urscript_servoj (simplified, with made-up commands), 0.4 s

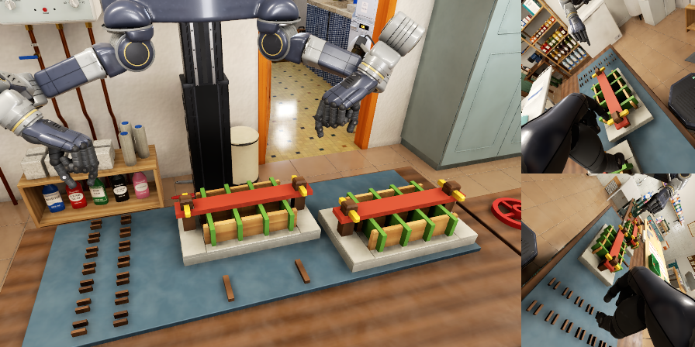R joints 76 76 -67 86 110 -92 -81, 450 -336 186, 24 2 -97, 3 100 3, 9, tips 15 30 124, 15 64 126, 6 44 74, -10 40 66, -21 40 59. L joints 51 79 -56 82 106 -103 -54, 467 226 238, -1 1 -100, -2 100 1, 40, tips 15 -9 124, 15 -84 125, 7 -44 74, -10 -41 66, -22 -40 59. Torso joints 577. Base. Camera 1119 -144 596, -80 23 -55, 28 96 1
right: servoj([1.3248, 1.3190, -1.1714, 1.5076, 1.9180, -1.6013, -1.4114])
right: rq_move(231)
right: set_thumb([0.015, 0.030, 0.124])
right: set_index([0.015, 0.064, 0.126])
right: set_middle([0.006, 0.044, 0.074])
right: set_ring([-0.010, 0.040, 0.066])
right: set_little([-0.021, 0.040, 0.059])
left: servoj([0.8981, 1.3745, -0.9772, 1.4250, 1.8439, -1.7963, -0.9395])
left: rq_move(149)
left: set_thumb([0.015, -0.009, 0.124])
left: set_index([0.015, -0.084, 0.125])
left: set_middle([0.007, -0.044, 0.074])
left: set_ring([-0.010, -0.041, 0.066])
left: set_little([-0.022, -0.040, 0.059])
set_torso([0.577])
set_base([0.000, 0.000, 0.0000])

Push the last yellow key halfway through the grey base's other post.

halt
